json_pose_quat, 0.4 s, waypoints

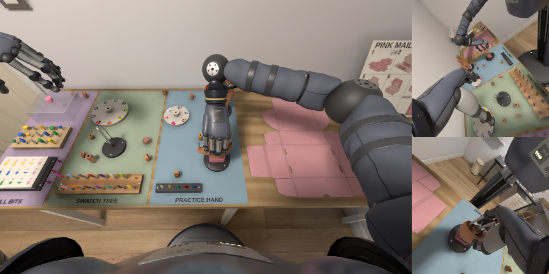R 413 -44 122, 1 3 -100, -100 -7 -1, 40, tips 15 20 124, 21 74 125, 3 74 125, -12 75 121, -28 77 110. L 440 410 323, 0 0 -100, -9 100 0, 96, tips 15 12 123, 21 -106 124, 4 -106 125, -13 -107 122, -28 -104 102. Base. Head 0 56. Camera 121 0 589, 56 0 -83, 0 -100 0
{"right": {"position": [0.413, -0.044, 0.122], "rotation": [0.013, -0.731, 0.682, 0.008], "gripper": 0.040, "thumb": [0.015, 0.020, 0.124], "index": [0.021, 0.074, 0.125], "middle": [0.003, 0.074, 0.125], "ring": [-0.012, 0.075, 0.121], "little": [-0.028, 0.077, 0.110]}, "left": {"position": [0.440, 0.410, 0.323], "rotation": [0.000, 0.043, -0.999, 0.001], "gripper": 0.096, "thumb": [0.015, 0.012, 0.123], "index": [0.021, -0.106, 0.124], "middle": [0.004, -0.106, 0.125], "ring": [-0.013, -0.107, 0.122], "little": [-0.028, -0.104, 0.102]}, "base": [0.000, 0.000, 0.000], "head": [-0.002, 0.978]}

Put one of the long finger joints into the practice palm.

{"right": {"position": [0.413, -0.044, 0.216], "gripper": 0.039, "middle": [0.004, 0.074, 0.125]}}
